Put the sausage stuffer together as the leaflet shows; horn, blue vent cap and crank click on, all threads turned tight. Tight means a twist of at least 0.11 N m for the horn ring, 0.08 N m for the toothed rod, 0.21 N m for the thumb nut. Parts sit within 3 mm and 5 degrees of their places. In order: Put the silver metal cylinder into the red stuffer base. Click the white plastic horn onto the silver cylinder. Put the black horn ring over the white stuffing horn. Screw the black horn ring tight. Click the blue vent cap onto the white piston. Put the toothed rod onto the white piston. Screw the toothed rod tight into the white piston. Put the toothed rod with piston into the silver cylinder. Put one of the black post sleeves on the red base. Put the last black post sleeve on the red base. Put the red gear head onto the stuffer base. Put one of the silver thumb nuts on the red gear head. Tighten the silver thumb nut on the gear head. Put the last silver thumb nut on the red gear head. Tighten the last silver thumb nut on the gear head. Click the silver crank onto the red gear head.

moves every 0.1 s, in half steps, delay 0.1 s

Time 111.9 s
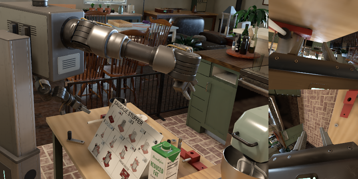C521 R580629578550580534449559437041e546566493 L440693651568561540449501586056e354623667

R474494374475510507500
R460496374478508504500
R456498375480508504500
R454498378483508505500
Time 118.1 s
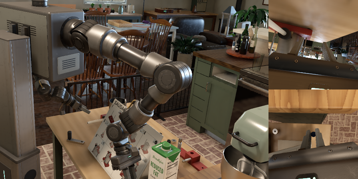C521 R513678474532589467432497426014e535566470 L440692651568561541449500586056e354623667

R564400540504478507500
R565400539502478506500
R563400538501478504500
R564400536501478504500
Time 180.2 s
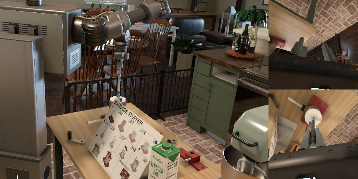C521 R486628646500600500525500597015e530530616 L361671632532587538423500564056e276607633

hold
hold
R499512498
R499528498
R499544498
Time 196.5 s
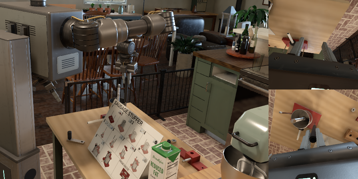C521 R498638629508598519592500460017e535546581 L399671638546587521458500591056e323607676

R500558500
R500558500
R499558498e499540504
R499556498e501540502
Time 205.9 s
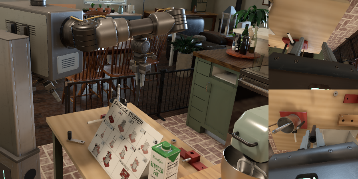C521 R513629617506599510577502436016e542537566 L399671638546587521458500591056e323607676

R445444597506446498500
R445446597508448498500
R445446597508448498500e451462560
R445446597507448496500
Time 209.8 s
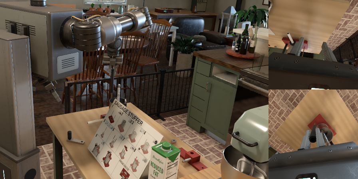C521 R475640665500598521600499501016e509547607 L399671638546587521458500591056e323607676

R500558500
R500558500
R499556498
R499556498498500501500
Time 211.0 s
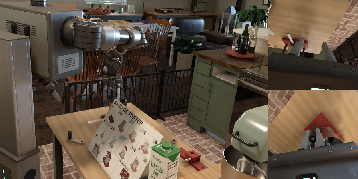C521 R475672665500598521600500501016e504570608 L400671638545587521458500591056e323607676

R499524498
hold
hold
hold
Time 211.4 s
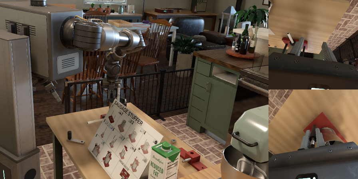C521 R475676665500598521600500501016e503572608 L399671638546587521458500591056e323607676

R500500500
hold
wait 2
R500500500500500500514
hold
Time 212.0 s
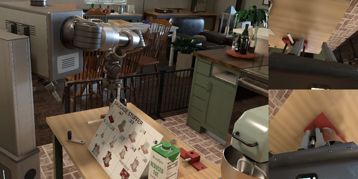C521 R475676665500598521600500501016e503572609 L399671638546587521458500591056e323607676

hold
hold
hold
R501486496
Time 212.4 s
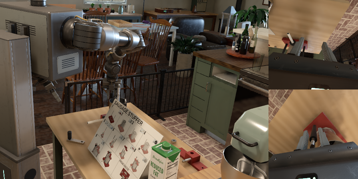C521 R475676665500598520600500501030e502572609 L399671638545587521458500591056e323607676

R501468489
R499442484
R496422478
R485408469
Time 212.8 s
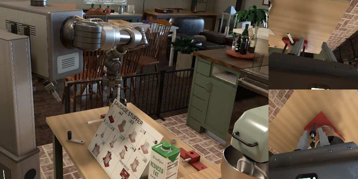C521 R475667663500598521600500501030e507566607 L400671638545587521458500591056e323607676

R473402458
R469404444500502500500
R478414431500506500500
R512446419500512500500e544452466
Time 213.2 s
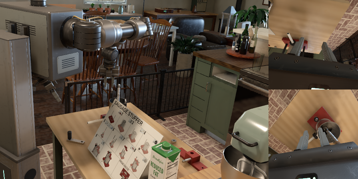C521 R470649653501598521600499500030e512553604 L399671638546587521458500591056e323607676

R552484412499518498500
R582518416499524498500
R594534421499526498500
R595540425499524498500
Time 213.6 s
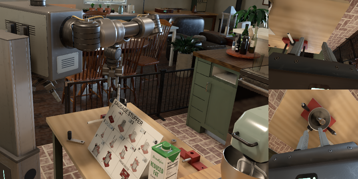C521 R483649637505598522599498486030e525552594 L400671638546587521458500591056e323607676

R594540423501524496500
R590538424503524495500e559520425
R591538426503524495500
R594538427503524497500
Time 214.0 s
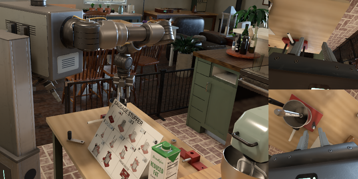C521 R500656623511597522595496470030e537556579 L399671638546587521458500591056e323607676

R595540425503524497500
R595540425503524497500
R593538425503524497500
R593536425505524496500e531516399
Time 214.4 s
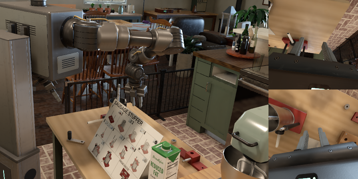C521 R518664608516596521589495455030e546562559 L400671638545587521458500591056e323607676

R591536426505524496500e530516394
R591538426505524496500e521530386
R593538425505524496500e515536379
R595538425505524496500e508528390
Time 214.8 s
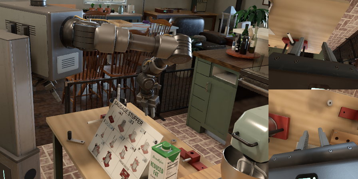C521 R536671594521595522581495441030e550567538 L399671638546587521458500591056e323607676

R595538425507524496500e503516401
R593538425507524496500e498510415
R593538425507524496500
R594536427507522496500
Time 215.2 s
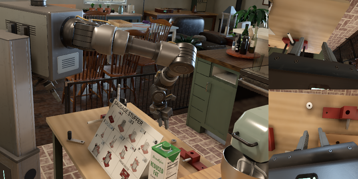C521 R554678580527594522570496429030e550569521 L400671638546587521458500591056e323606676

R593536425507522496500
R593538425507524496500
R591538426509524495500
R586540436507520496500
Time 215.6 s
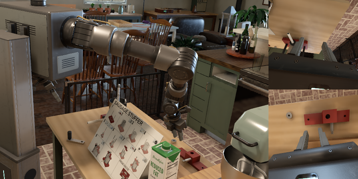C521 R572686565533592521558498419030e549572511 L400671638545587521458500591056e323606676

R576542447508518498500e494522493
R554542472e498524515
R533538491
R514526504
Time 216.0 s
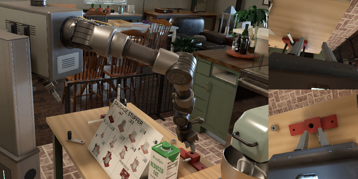C521 R583694558535591522552501414030e548577512 L400671638545587521458500591056e323607676

R503510503499500498500
hold
hold
hold
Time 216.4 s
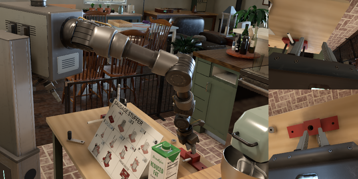C521 R584695559536591522552500414030e548578513 L399671638545587521458500591056e323607676

R500500500500500500540
R500500500500500500540
R500500500500500500540
R500500500500500500540
R500500500500500500533
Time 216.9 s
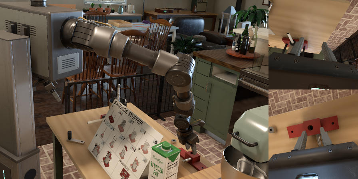C521 R584695559536591522552500414055e548578513 L400671638545587521458500591056e323607676

hold
hold
hold
R501504502
R506516507500502500500
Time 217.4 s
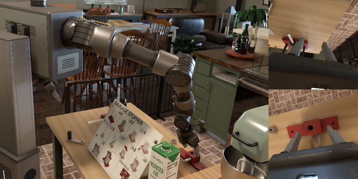C521 R584695559536591522552500414080e548578513 L400671638545587521458500591056e323607676

R513530511
R518542513
R518546513
R517542510
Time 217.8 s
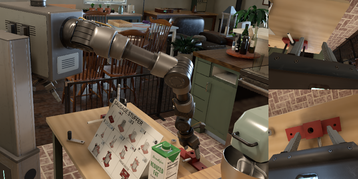C521 R586702561536591521551500414080e547584519 L400671638545587521458500591056e323607676

R512530507
R505516503
hold
hold
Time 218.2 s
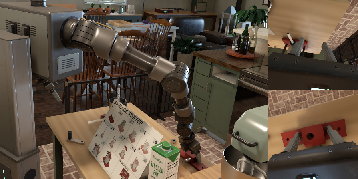C521 R589707562536591521551500414080e545588523 L400671638545587521458500591056e323607676

R500500500499500498460
R502500499499500498460
R500500500500500500460
R499500498500500500460
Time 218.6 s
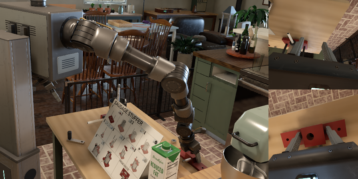C521 R589707562536591521551500414060e545588523 L400671638545587521458500591056e323607676

R499500498500500500460
R500500500500500500490
R500498500500500500490
R500484500500500500490
R500466500
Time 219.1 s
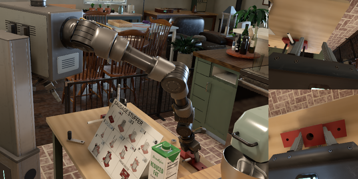C521 R588707562536591521551500414056e545588522 L400671638545587521458500591056e323607676

R494438508
R480418516
R458412535e516438475
R440416553e513446486
